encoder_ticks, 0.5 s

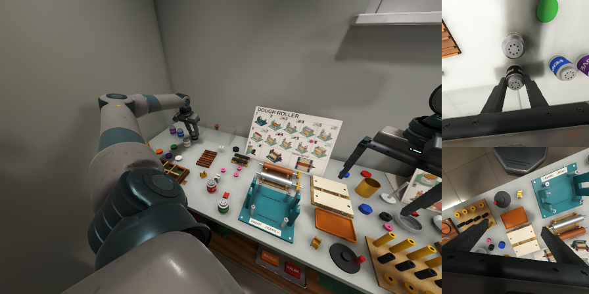R joints 102 12 -84 91 -78 98 -99, 575 33 266, 0 0 -100, 0 100 0, 128. L joints 44 92 -60 70 95 -61 8, 441 858 58, 23 12 -97, -49 87 -1, 42. Torso joints 669. Base. Head 55 38. Camera 105 74 606, 45 64 -62, 82 -58 0
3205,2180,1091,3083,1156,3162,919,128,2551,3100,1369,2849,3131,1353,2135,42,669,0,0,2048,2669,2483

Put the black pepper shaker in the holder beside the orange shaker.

3205,2180,1092,3085,1156,3162,920,128,2611,3213,1373,2997,3137,1287,2195,33,669,0,0,2048,2669,2483
